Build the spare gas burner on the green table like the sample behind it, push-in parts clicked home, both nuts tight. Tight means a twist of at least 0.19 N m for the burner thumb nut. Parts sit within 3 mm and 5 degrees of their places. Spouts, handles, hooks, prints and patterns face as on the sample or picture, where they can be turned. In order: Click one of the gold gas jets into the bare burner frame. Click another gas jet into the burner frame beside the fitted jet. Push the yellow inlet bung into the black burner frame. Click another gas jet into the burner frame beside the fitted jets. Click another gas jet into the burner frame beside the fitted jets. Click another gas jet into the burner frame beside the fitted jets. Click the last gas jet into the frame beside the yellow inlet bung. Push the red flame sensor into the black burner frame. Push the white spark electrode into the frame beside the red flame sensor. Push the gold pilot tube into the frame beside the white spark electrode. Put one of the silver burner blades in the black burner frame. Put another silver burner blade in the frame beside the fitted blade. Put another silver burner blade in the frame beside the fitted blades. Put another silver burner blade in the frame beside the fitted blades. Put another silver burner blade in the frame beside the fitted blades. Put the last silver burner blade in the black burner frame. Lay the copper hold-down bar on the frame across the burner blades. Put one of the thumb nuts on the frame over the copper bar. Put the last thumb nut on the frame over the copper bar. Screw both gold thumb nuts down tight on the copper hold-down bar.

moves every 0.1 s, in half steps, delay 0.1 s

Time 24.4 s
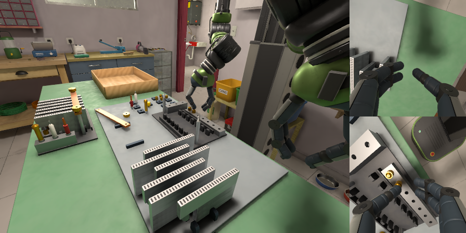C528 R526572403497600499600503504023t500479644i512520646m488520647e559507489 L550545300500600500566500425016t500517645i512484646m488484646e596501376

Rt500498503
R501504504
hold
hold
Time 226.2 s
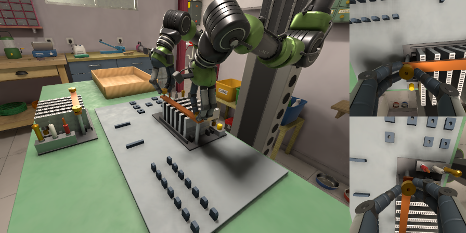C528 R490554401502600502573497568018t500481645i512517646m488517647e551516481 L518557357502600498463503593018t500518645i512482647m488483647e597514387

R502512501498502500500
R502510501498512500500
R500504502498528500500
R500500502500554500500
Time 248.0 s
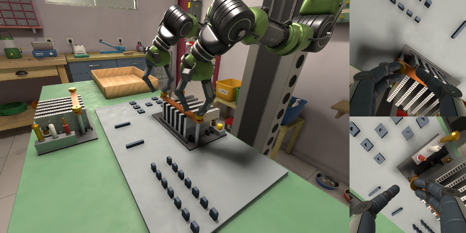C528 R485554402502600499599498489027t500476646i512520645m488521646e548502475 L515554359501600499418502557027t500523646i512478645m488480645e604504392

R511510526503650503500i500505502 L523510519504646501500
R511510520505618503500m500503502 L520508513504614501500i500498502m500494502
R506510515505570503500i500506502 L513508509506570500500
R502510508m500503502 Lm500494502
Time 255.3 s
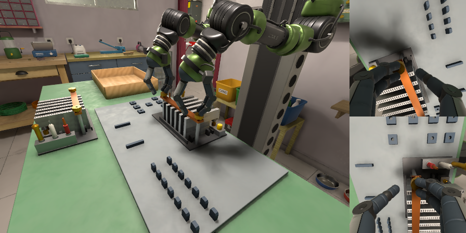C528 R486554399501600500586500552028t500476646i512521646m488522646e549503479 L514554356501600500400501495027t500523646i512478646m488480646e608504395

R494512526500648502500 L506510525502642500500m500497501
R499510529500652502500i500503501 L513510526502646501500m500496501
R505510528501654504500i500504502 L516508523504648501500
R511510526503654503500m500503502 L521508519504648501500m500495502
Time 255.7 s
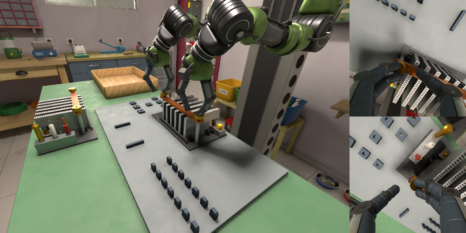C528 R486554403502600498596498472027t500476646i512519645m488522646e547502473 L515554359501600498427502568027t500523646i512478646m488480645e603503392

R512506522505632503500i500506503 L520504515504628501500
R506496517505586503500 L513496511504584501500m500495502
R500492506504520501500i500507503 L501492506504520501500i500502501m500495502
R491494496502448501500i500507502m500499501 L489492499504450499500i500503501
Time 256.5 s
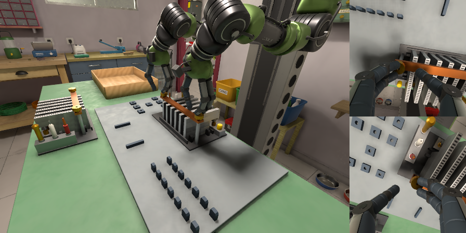C528 R485553403501600500593499464032t500476646i512527648m488524648e545501470 L515553360501600499433501574030t500523646i512477647m488475648e600503390

R500498477499352502500i500497499 L491498480499358502500
R504500476499354502500i500496499 L492498477499360502500
R505502480497374503500 L495502481499378502500
R505510486497416503500 L498510486499420502500
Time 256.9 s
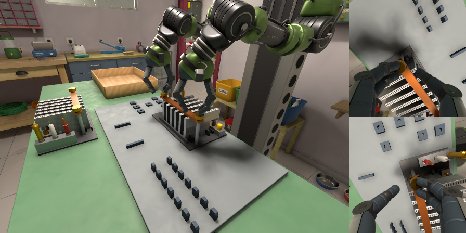C528 R486553399501600501588498547030t500476646i512524647m488523647e549503478 L514553356502600500400502501029t500523646i512477647m488477647e607504394

R502514500496478501500 L500516498499478502500
R497514511498548500500 L503514512498546500500
R493514520500602498500i500498500 L503512520500598500500
R492512525500634500500 L504510524500630500500
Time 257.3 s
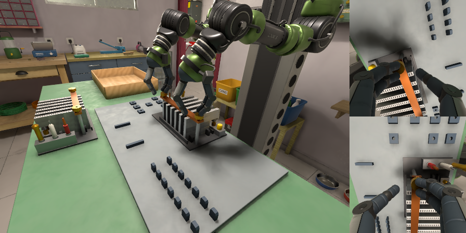C528 R486554399501600499584500555028t500476646i512521646m488522646e550503479 L514554356501600500400501492027t500523646i512478646m488480646e608504395

R494512526500648500500 L506510525502642501500
R499510527502652501500i500504502 L510510524502646501500m500495501
R503510528502654501500i500505502 L516508523502648501500m500494502
R509510527503654503500i500507503m500501502 L520508520502648501500i500500502
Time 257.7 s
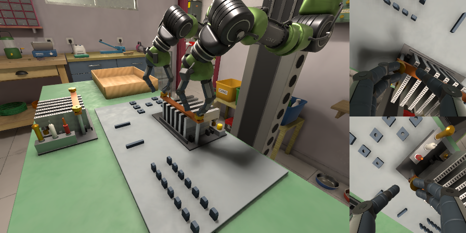C528 R486554403502600498597498476027t500476646i512518645m488523645e547502474 L515554359501600498424502565028t500523646i512477646m488481645e603503392

R512510524505640503500i500508503 L520508515504634501500m500493502
R508510516505596503500i500509503m500500502 L513508511506592500500m500493502
Ri500509503m500499502 Li500503501
R498510507505518503500m500498502 L501510504506518499500i500504501
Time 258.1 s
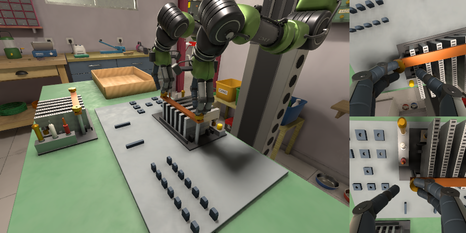C528 R488554405500600498559498419029t500476646i512520646m488525646e543499466 L518554361500600498481502598031t500523646i512474647m488477647e596502388

Ri500509502 Li500505500m500496501
Ri500509502m500497501 Li500506500
Rm500496501 L497510505
R497506503m500495501 L497504505i500507500
R497498503m500495500 L497496505504502501500
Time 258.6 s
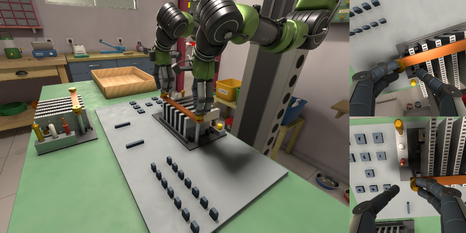C528 R488553406500600498556498417031t500476646i512523647m488526647e542499465 L519554361500600498485502599031t500523646i512474647m488476647e595501387

R499494496502470501500m500494500 L495492497502470501500i500508500
R500492485502422501500i500503500 L494492485502424501500i500508499m500501500
R509492479500378502500i500502500m500498499 L500492477500382502500i500502499m500503499
R520492480501358504500i500498499m500501499 L511492477500362502500i500497499
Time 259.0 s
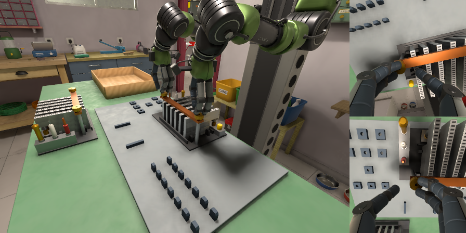C528 R487553404501600499568499427031t500476646i512528648m488521648e544500467 L517553360501600499470501595029t500523646i512481647m488474647e597502388

R522498488501352504500i500495499m500502499 L514498484500354502500i500496500
R515506494499352502500i500495499m500502500 L510506491500354502500
R506516499499354502500 L501514498500356502500m500501500
R498522500498358500500m500501500 L496522501499362502500i500499500
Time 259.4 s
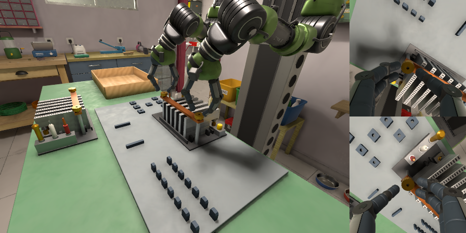C528 R490553401501600500600499502030t500476646i512525647m488521647e550503477 L519553356501600500409501542029t500523646i512479646m488477646e608504394

R496522501497386503500i500499500 L494522501499388502500
R496516501496430501500 L496516501499432502500
L500510502
R502504501 L502504501498492500500
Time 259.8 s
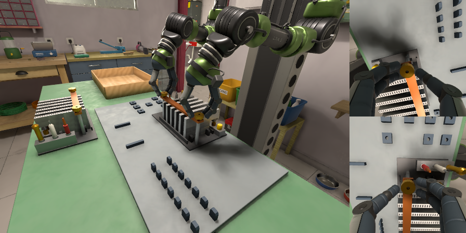C528 R490556401500600500576500566030t500476646i512523647m488522647e553504484 L518556356501600501403501476029t500523646i512478646m488477646e613505398

hold
hold
hold
hold
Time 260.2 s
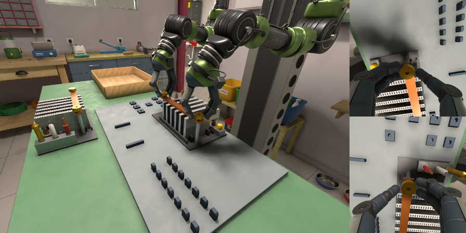C528 R490557401501600499573500568029t500476646i512523647m488522647e553504484 L518557356500600500404500473029t500523646i512478646m488477646e613505398

hold
hold
R500500502
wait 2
Rt500506500i500494500m500495500 Lt500494499i500505500m500505500
R499498502
Rt500506500i500494500m500495500 L500500502t500494500m500505500
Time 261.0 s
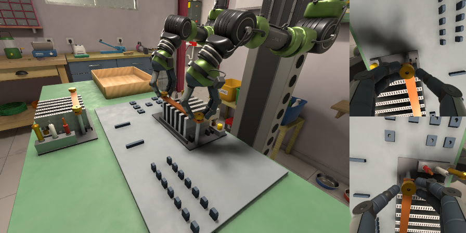C528 R490557401501600499573500568028t500477646i512522647m488522647e553504484 L518557356500600500404500473027t500522646i512478646m488478647e613505398

Ri500494500m500498500 L500500502500502500500t500499500i500505500m500505500
Rt500512496i500491497m500491497 L500498502500514500500i500501500m500502500
Rt500522489i500483493m500482493 L500498502500530500500t500488495i500509497m500508497
Rt500524487i500481491m500480491 L500500502500540500500t500476489i500517493m500516493
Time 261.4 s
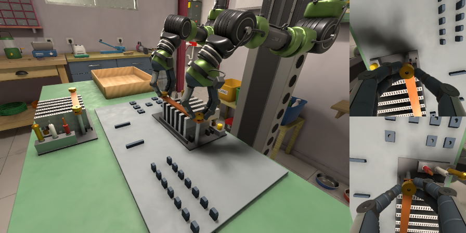C528 R490557401501600499573500568020t500481646i512518647m488519647e553504484 L518557356501600500403500475021t500520646i512482647m488482647e613505398

Rt500521490i500484493m500483493 L500500502500546500500t500469483i500524489m500523490
R502498501t500523489i500482492m500480492 L500498502500546502500i500524489m500522490
Rt500525487i500480491m500478491 L503498503500546502500m500523490
Rt500528484i500477489m500476489 L503498503500546502500t500472485i500524489
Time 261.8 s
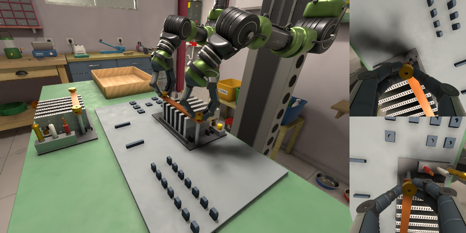C528 R490557401501600500573500568017t500483645i512516646m488518646e553504484 L518557356501600500400501499016t500516644i512482646m488483646e612505397

Rt500528485 L503498503500546500500
L503498503500546500500
Rt500527485i500478490 L503498503500546500500
L503498503500546500500
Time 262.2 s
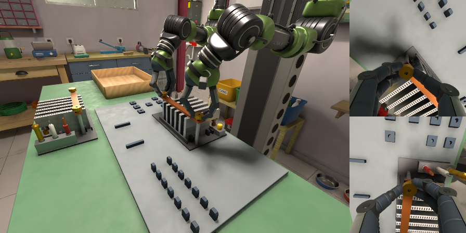C528 R489557401501600500573500568016t500484644i512516646m488518646e553504484 L518557356501600500403501525016t500516644i512483646m488484646e610505395

L503498503500546500500
L502496501500538500500
L502496501500528502500
L502496500500520502500
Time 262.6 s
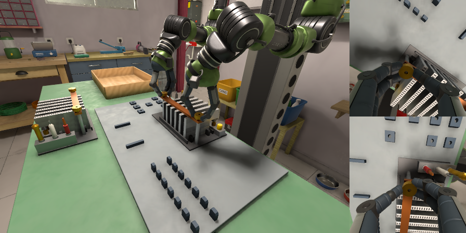C528 R490557401501600499573500568016t500484644i512516646m488518646e553504484 L518557357501600500413501549016t500516644i512482646m488485646e607504394

L500498500500516502500i500526488m500520490
L500498498500516500500
L500496498500516500500
L500496498500526500500
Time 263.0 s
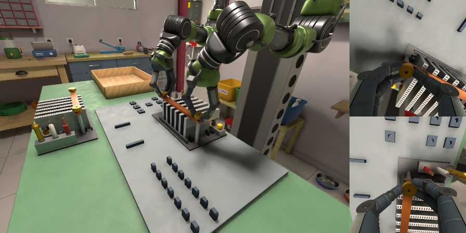C528 R490557401501600499573500568016t500484644i512516646m488518646e553504484 L518557357500600500419500558015t500516644i512482646m488486645e606504393

L500496498500534500500
L500498498500534500500
L500496498500526502500
L500496498499520502500m500518492
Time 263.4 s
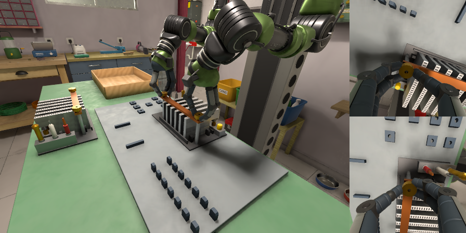C528 R490557401501600499573500568016t500484644i512516646m488518646e553504484 L519557357501600500429500570015t500516644i512482646m488486645e604503391

L500496498498516500500
L498496499498516500500
L498496499500516500500
L498496499500516500500
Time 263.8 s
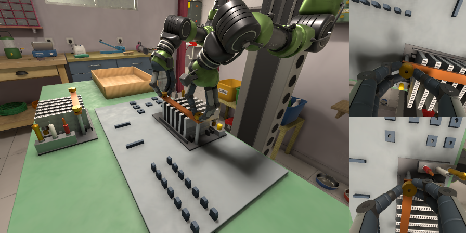C528 R490557401501600499573500568016t500484644i512516646m488518646e553504484 L519557357501600500436501577015t500516644i512481646m488487645e603503390

R502498501 L502498501500500500500
hold
hold
hold
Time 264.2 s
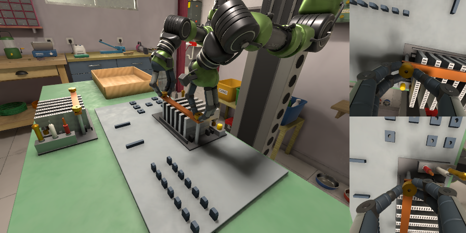C528 R490557401501600500573500568016t500484644i512516646m488518646e553504484 L519557357501600500438500579015t500516644i512481646m488487645e602503390

hold
R502496501500516502500
R504496501500532502500 Lt500473486i500528487
R504496501500544502500
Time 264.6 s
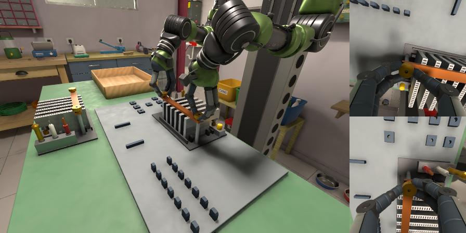C528 R490557401501600500576500565016t500484644i512516646m488518646e553504484 L519557357501600500438501578015t500516644i512481646m488487645e602503390

R504496501500548502500
R504496499500550500500
R504496499500552500500
R502494500500552500500
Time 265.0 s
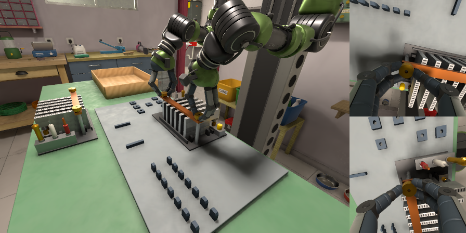C528 R490557402500600500591500542016t500484644i512516646m488517646e552504482 L519557357501600500438501578015t500516644i512481646m488487645e602503390

R502494500499550502500
R504496499499540502500
R504496499498530500500
R504496499500522500500
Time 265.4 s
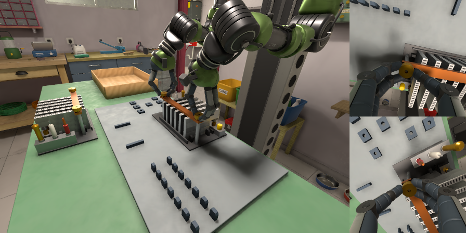C528 R490557402500600500599500517015t500484644i512515646m488517646e551504479 L519557357501600500438501578015t500516644i512481646m488487645e602503390

R501494498500518500500
R501496498500518500500
R501496498500518500500t500527486m500475488
R503494497500518500500
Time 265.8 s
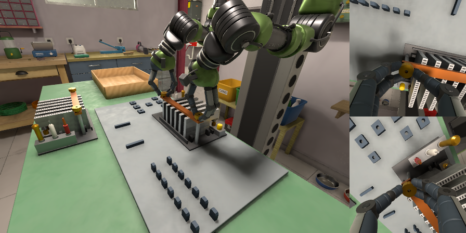C528 R490557402500600500600500507015t500484644i512515646m488518646e551503478 L519557357501600500438501578015t500516644i512481646m488487645e602503390

R503494497498518500500
R503496497498518500500
R502498501500496500500 L502498501500500500500
hold
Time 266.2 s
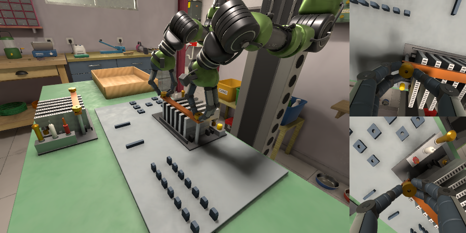C528 R490557402500600500600500497015t500484644i512515646m488518646e550503477 L519557357501600500438501578015t500516644i512481646m488487645e602503390

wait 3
Rt500517493i500487495m500484494 Lt500483493i500518493m500510496
R502496500t500503499i500498499m500497499 L502496501t500497499i500503499m500502499
Rt500499500i500501500m500501500 Lt500501500i500499500m500499500
R502492500t500498500i500502500m500502500 L502492501t500502500i500498500m500498500
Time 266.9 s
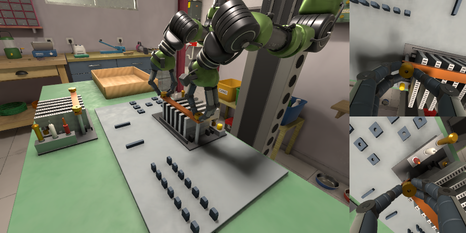C528 R490557402500600501600500503017t500483645i512515646m488518646e550503477 L519557357501600500437501578016t500517644i512481647m488486645e603503390

R500476502t500497500i500503500m500503500 L502474500t500503500i500497500m500497500
R501456504t500494500i500507500m500506500 L506452499500498500500t500506500i500495500m500492500
R498436523t500493500i500509500m500506500 L522432488500490500500t500508500i500494499m500489500
R495428545i500507500m500504500 L542426477500480500500t500506501i500497500m500491501
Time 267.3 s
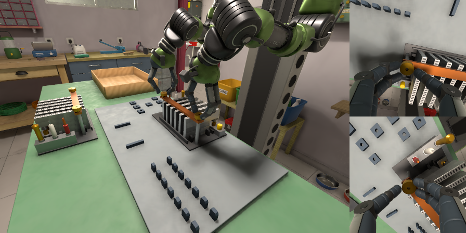C528 R490554402500600500600500503025t500479645i512519646m488522646e550503477 L519554357501600500437501578024t500521645i512477647m488482646e602503390

R493430570 L559434466500470500500m500495501
R490440583i500501500 L565446463500466500500
R492458581 L561464464500468500500
R492476566500500500500 L554476470500474500500
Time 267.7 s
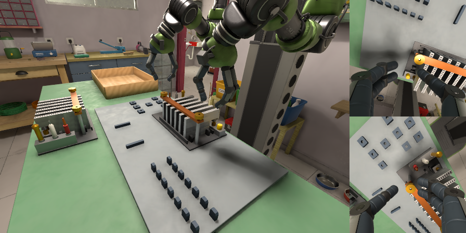C528 R488542413500600500600500502036t500473645i512526646m488526646e553504484 L528542351500600500425500566036t500527646i512474647m488474647e608504392

R494490543 L536488480500484500500
hold
L505498497
hold
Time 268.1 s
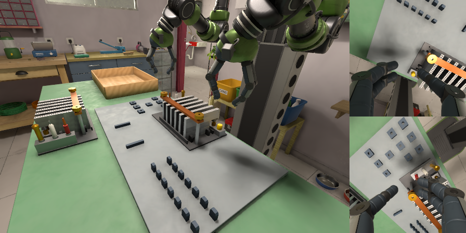C528 R487540420500600500600500502036t500473645i512526646m488526646e555505487 L534540347500600500419500559036t500527646i512474647m488474647e610504393

hold
hold
hold
hold
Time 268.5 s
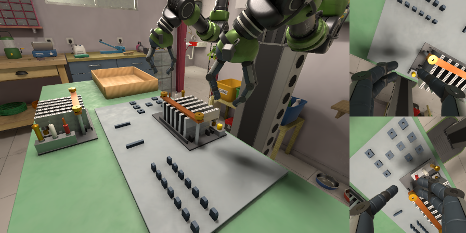C528 R487540420500600500600500502036t500473645i512526646m488526646e555505487 L534540347500600500419500559036t500527646i512474647m488474647e610504393

hold
hold
hold
hold
